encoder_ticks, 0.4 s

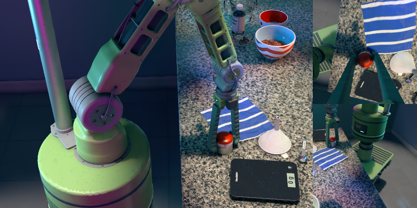R joints 8 34 126 0 20 -89, 497 -61 944, 0 0 -100, 99 -15 0, 63. Torso joints 103. Camera -361 -1069 2232, 39 66 -64, 84 -54 -4
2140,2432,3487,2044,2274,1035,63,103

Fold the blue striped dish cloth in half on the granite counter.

2144,2388,3537,2044,2267,1031,54,103
